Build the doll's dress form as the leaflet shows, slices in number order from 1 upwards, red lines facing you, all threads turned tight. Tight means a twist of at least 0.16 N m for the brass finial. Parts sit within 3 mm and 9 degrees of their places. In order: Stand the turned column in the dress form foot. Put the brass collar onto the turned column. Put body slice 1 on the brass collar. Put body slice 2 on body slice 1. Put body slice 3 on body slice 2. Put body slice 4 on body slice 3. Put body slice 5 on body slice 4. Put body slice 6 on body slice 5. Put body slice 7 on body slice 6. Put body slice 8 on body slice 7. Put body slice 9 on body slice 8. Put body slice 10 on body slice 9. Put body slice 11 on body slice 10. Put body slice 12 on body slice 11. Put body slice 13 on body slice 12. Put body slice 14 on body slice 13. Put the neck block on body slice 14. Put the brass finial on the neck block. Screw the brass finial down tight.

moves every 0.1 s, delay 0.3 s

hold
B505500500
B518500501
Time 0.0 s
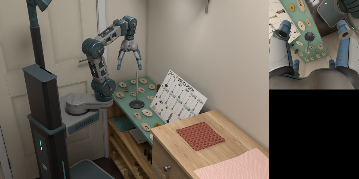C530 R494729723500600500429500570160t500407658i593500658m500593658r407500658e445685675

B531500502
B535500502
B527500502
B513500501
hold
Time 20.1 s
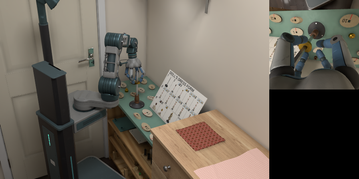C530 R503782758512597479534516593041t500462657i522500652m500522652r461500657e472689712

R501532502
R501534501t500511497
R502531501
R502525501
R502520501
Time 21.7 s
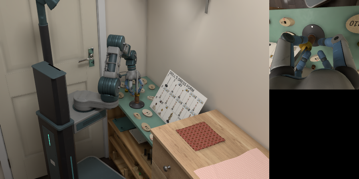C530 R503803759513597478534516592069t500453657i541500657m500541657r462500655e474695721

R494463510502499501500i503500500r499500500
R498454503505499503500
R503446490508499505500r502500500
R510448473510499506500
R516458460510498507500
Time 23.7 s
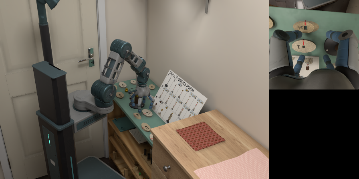C530 R515813729500600500526500597098t500441658i558500658m500558657r441500657e482694695

R504502502
R509505506
R512511508
R509517507
R505518503
R502515501
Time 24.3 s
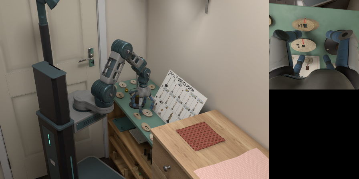C530 R518816731500600500526500597098t500441658i558500658m500558657r441500657e485696697

R500509500
hold
hold
hold
hold
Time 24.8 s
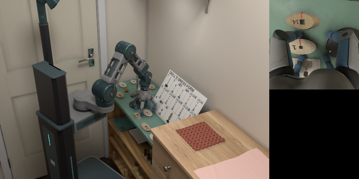C530 R519822732500600500526500597098t500441658i558500658m500558657r441500657e489699701

Rt500512500i488500500m500488500r512500500
R500500500500499500500
Rt500512500i488500500m500488500r512500500
Rt500501500i499500500m500499500r502500500
Rt500506499i496500499m500495499r510500499
R500500500t500510498i488500497m500488497r517500497
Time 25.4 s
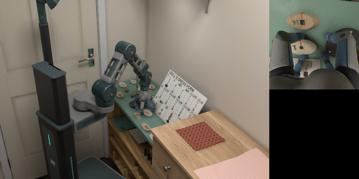C530 R519822732500600500525500597079t500450658i548500658m500547658r448500658e488699701

R500492500t500513497i483500496m500484496r522500495
R500482500500501500500i487500496
R499470501i494500498r520500495
R499463503m500498499
R498453505500501500500
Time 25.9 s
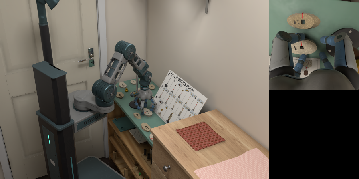C530 R519818732500600500526500597063t500451657i533500654m500533654r449500658e487697699

R497446505
R496442506500502500500
R496442508
R495442510499502501500
R494443511499502501500
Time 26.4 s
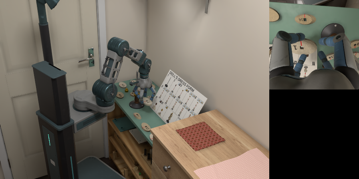C530 R518794734501600501527499596061t500451657i531500654m500531653r450500658e476688690

R493443513
R492444515500502501500
R489446520
R486452526499502500500
R481469536
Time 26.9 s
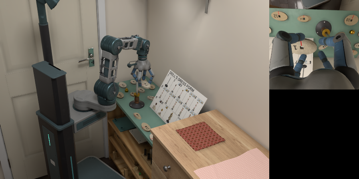C530 R514764740501600501531499595061t500451657i531500654m500531653r450500658e469684685

R477487542500501501500
R479498538
R485502527
R492502515500500500500
hold
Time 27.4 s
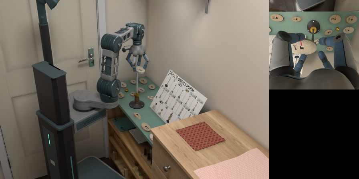C530 R505750757500600500533500594061t500451657i531500654m500531653r450500658e470684693

hold
hold
R499506500
R499511500499499499500
R500514499
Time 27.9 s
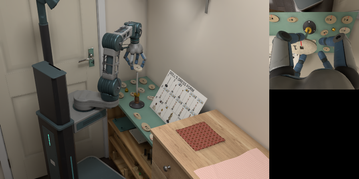C530 R502751760500600500533500594061t500451657i531500654m500531653r450500658e470684696

R500514500e502504500
R500517499
R500521499499500500500
R500528501498500499500
R500535501496500498500
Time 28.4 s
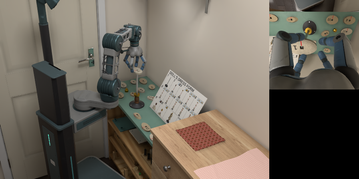C530 R502758760501600499532501595061t500451657i531500654m500531653r450500658e471685696

R499537501496500497500
R499538501496500497500
R500538501497500498500
R500538500497500499500
R500538500496500498500
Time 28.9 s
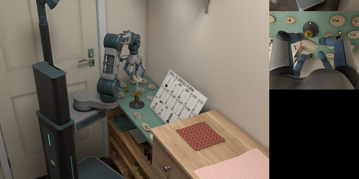C530 R502775761504600493532506594061t500451657i531500654m500531653r450500657e472687703

R500537500496500497500
R499534500497500498500
R500530499
R500521500
R500513500
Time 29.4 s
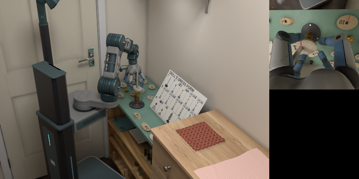C530 R502795761507599485533512594061t500451657i531500654m500531653r450500657e475691714

R500506500
hold
hold
hold
Rt500506499r510501498
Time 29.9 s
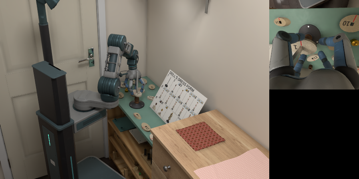C530 R502801761507599486533511594061t500451657i531500654m500531653r450500657e476693717

R500500500500499500500t500499500r499500500
Rt500498500i502500500m500502500r498500500
R500499500t500496500i505500500m500505500r497500500
R500493501t500490500i518500502m500518502r491500500e499502495
R498487505t500476500i532500504m500533504r477500500
R495486517501495501500t500469500i541500504m500542504r468500500
R492491532501488503500t500479500i534500502m500535502r476500500
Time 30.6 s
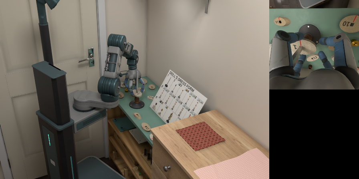C530 R502801761508599486532511594069t500446657i535500654m500534653r446500657e475693716

R494496545503480505500t500492499i521500499r490500499
R497498552505472506500i510500499
R501501555507466506500m500504499
R505504556507462506500
R508507557505460504500
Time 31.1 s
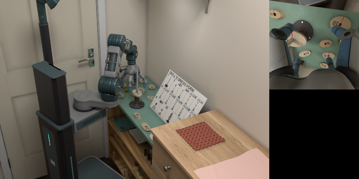C530 R500796775505599490511509599146t500416657i581500658m500581658r416500658e476696724

R510510557503459502500
R511514556502460501500
R513517553501463500500
R513522549501468500500e508537543
R511527544501473499500
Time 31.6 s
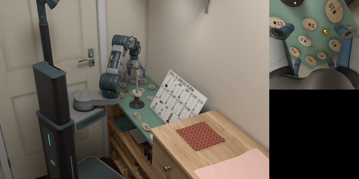C530 R503799805500600499444501583148t500416657i583500658m500584657r417500657e482707745

R508528530502482499500
R505525517502490499500
R503515506
hold
hold
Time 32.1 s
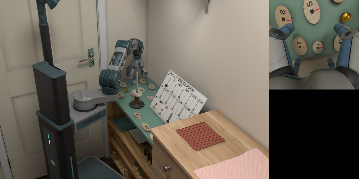C530 R508811826500600499412500547148t500416657i583500658m500584657r417500657e485723763

hold
hold
R497504506
R495508513
R495514513
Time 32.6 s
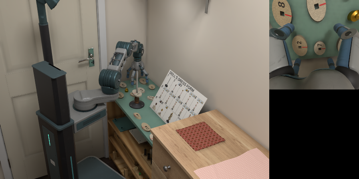C530 R508814827500600500411500546148t500416657i583500658m500584657r417500657e485723763

R498518507
R500517502
R500512501500500500500
R499506501
hold
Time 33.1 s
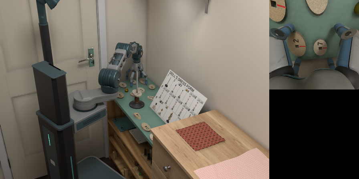C530 R507821831500600500411500546148t500416657i583500658m500584657r417500657e484729768

hold
Rt500507500i495500500m500494500r506500500
Rt500513500i489500500m500488500r512500500
Rt500513500i489500500m500488500r512500500
Rt500501500i489500500m500488500r499500500
Rt500498501i489500500m500488500
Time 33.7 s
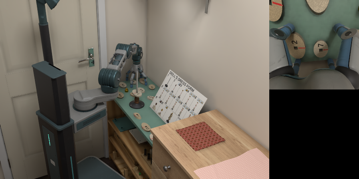C530 R506822832500600500411500546141t500421657i581500658m500580657r420500658e484730769

Ri489500500m500490500
Ri496500500m500495500
R500499500i496500500m500496500
R500491499t500503500i497500500m500496500r505500501
R500480498t500506501i492500500m500492500r511500502
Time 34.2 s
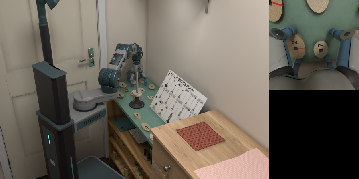C530 R506822831500600500411500546121t500423658i564500658m500563657r420500657e484730769

R499469493t500510501i487500499m500487499r516500502
R498462486t500510500i487500499m500487499r514500501e499478481
R497456477500499500500t500501499i504500500m500506500r499500498
R497458475t500502499r505500498
R497476485t500503499r501500498
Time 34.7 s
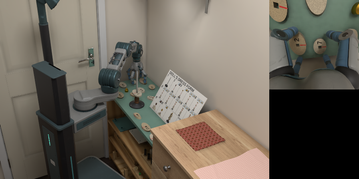C530 R506813830500600500411500546102t500431659i554500657m500552657r432500659e483722764

R499493496499499501500r504500500
Rt500501500i501500500m500501500r501500500
Rt500503500i495500500m500495500r506500500
Rt500501500i499500500m500499500r501500500
R503501501500504500500t500506500i494500500m500493500r507500500
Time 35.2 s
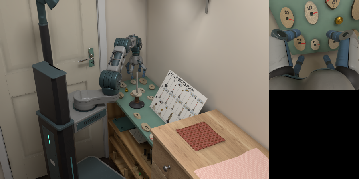C530 R505800822500600500410500545105t500436657i560500658m500560657r437500657e483715756

R507504501500510500500t500502500i503500500m500503500r499500500
R511507501500520500500r499500500
R513510502500529500500
R513511503500537500500
R513512503500542500500
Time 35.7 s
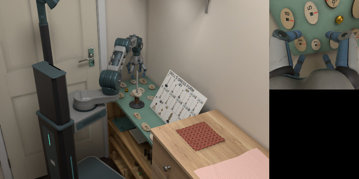C530 R507801822500600500415500553098t500440657i557500658m500557657r441500657e484716757

R514511502500544500500
R514512502500545500500e507510505
R513513502500543500500e507511505
R513513502500539500500e507511505
R511511502501531499500
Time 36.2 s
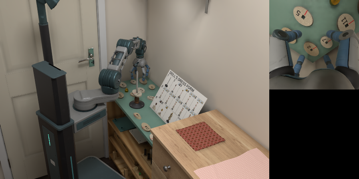C530 R514807824500600500471500596101t500440657i560500658m500560657r440500657e488720761

R509511502500522499500
R506508501500512500500
hold
hold
hold
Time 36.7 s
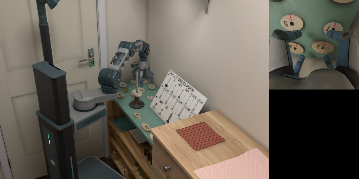C530 R520813825500600500527500596101t500440657i560500658m500560657r440500657e490724764

hold
R507503504
R512507507
R511514507
R507519504
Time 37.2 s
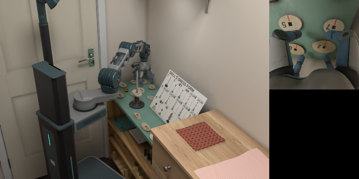C530 R520814825500600500528500596101t500440657i560500658m500560657r440500657e491725764

R503517502
R501512501
R500506500
hold
hold
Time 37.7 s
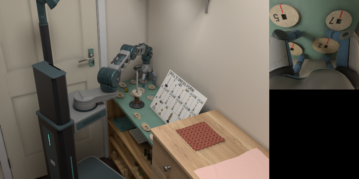C530 R524821827499600500528500596101t500440657i560500658m500560657r440500657e492732768

hold
Rt500506500i494500500m500494500r506500500
Rt500512500i488500500m500488500r512500500
Rt500512500i488500500m500488500r512500500
R500500500t500512500i488500500m500488500r512500500
Rt500512500i501500500m500501500r512500500
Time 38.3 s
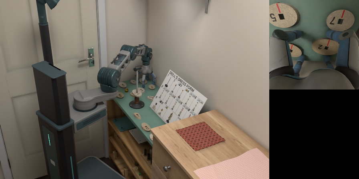C530 R524822827500600500528500596095t500443657i557500658m500558657r442500657e492732768

Rt500510500r512500500
Rt500499500i493500499m500493499r502500499
R500499500t500500498i485500497m500485497r505500497
R500491500t500505497i478500495m500479495r511500495
R500481499t500507497i479500495m500479495r512500496
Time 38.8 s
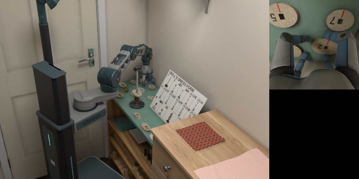C530 R524822827500600500528500596072t500462657i553500658m500553658r460500658e492732768

R499470494t500505499r508500498
R498463487
R497455478500499500500r501500500
R496451472e496465468
R495450467500498500500e495465464
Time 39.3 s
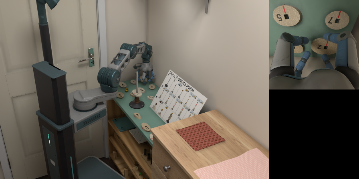C530 R524813826500600500528500596065t500467654i550500657m500550657r471500653e492724764

R495451465e494466463
R494452463499498501500e493468462
R494454461499497501500
R493456459499497501500
R493457457499497501500
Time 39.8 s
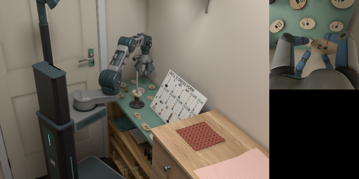C530 R522788810501600501526499597064t500467654i550500657m500550657r472500653e488706745

R493459456
R493461454499498501500
R493464452499497501500
R493466450
R492471447499498500500
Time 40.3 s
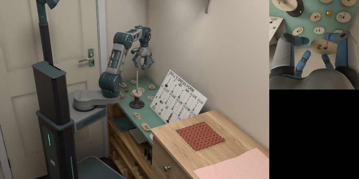C530 R519766788500600501521499598064t500467654i550500657m500550657r472500653e482692723

R492476445499498500500
R491483444499498501500
R492491446
R493499456499499501500
R495504468
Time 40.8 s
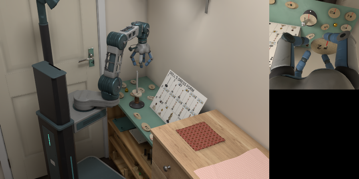C530 R515751761501600501517499598064t500467654i550500657m500550657r472500653e473684698

R498504484
hold
R500500500
hold
hold
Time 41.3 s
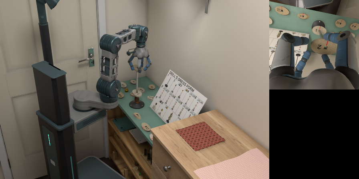C530 R512751744500600500516500599064t500467654i550500657m500550657r472500653e468683687

hold
hold
hold
R500506500501501500500
R499511500502502500500
R499513499
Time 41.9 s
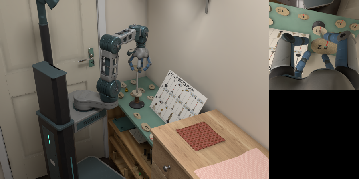C530 R512751744500600500516500599064t500467654i550500657m500550657r472500653e468683687

R500513499
R500515500500500501500
R500518500
R500525500502500501500
R500532500504500502500
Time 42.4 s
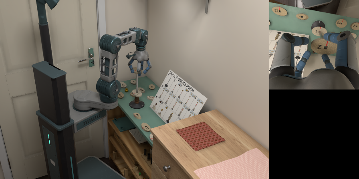C530 R512757744499600501518499598064t500467654i550500657m500550657r472500653e468683687

R501536499505500503500
R501537499504500503500
R500536499504500502500
R500536499504500502500e511506503
R500536499505500503500e513508503
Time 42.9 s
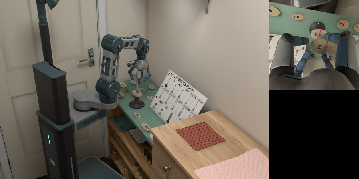C530 R512774744495600507518494598064t500467654i550500657m500550657r472500653e471684688

R500536499505500503500
R501533500504500502500
R500530501502501501500
R500521501
R500512500
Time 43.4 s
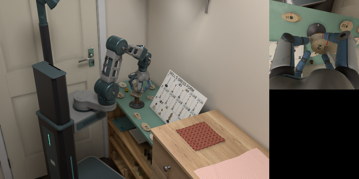C530 R512792744491598515518487597064t500467654i550500657m500550657r472500653e478687691

R500505501
R500502500
hold
hold
R500501500499500500500
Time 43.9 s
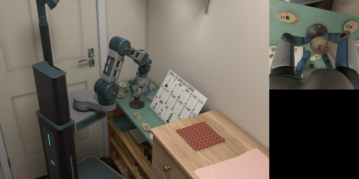C530 R512798744490598515519487597064t500467654i550500657m500550657r472500653e481689693

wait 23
Rt500496501i483500497m500483497r496500501
R500501500499499500500t500486502i495500499m500495499r484500503
Rt500476502i507500500m500507500r472500504
R500500500t500478502i510500500m500510500r472500503
R501493498i511500500m500510500
R503486494500501500500i507500500
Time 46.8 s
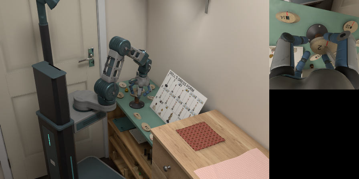C530 R512799744490598515518487597075t500457656i551500657m500552657r462500655e481689694

R509486483500502499500t500498500i502500500m500502500r497500500
R513491470498502499500
R515496457496502498500
R514499448494503497500
R512502443493503496500
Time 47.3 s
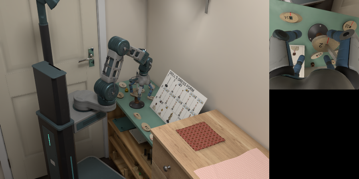C530 R514794739491598515519487597103t500439658i562500657m500561657r439500657e479687688

R510504442492504495500
R507506442492504496500
R505508442494505497500
R505510442496505498500
R504512442498505499500
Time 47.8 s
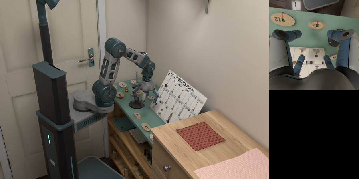C530 R521795712498600505524496597103t500439658i561500657m500561657r439500657e473686678

R503515443499504500500
R503517444500504500500e504506477
R502522447500503500500
R501525452499503499500
R502526468499502499500
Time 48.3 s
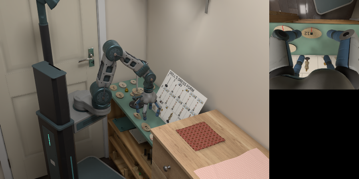C530 R523801681499600501532500595103t500439658i561500657m500561657r439500657e473687667

R501523482
R500514493
hold
R500500500
hold
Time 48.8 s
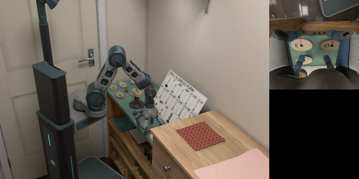C530 R524813663500600500535500594103t500439658i561500657m500561657r439500657e480691661

hold
R506503504t500503500i495500500m500495500r505500500
R512508507t500511499i483500499m500483499r517500499
R512514507t500505500i493500500m500493500r507500500
R507518504t500499500i503500500m500503500r497500500
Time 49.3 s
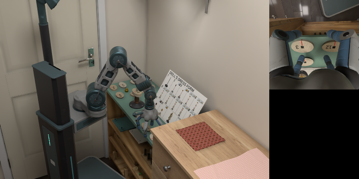C530 R525814664500600500535500594102t500440658i560500657m500560657r440500657e481692661

R503516501
R501512500t500497500i505500500
R500506500m500502500
hold
hold
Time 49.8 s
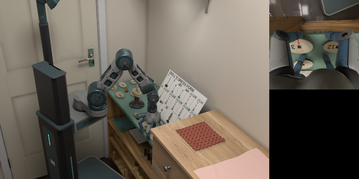C530 R528822665500600500535500594096t500443657i557500657m500557657r443500657e488696663

Rt500512500i488500500m500488500r512500500
R500500500500499500500
Rt500512500i488500500m500488500r512500500
Rt500499500i488500500m500488500r499500500
Rt500503499i497500499m500497499r505500499
Rt500508498i493500498m500493498r513500497
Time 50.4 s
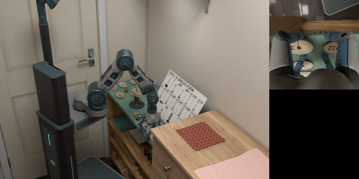C530 R528822665500600500535500594078t500451658i549500657m500548657r450500657e489696663

Rt500513497i488500496m500488496r521500495
R500499500t500513497i487500496m500487496
R500491501m500492498
R500481502500501500500i497500499
R498471508
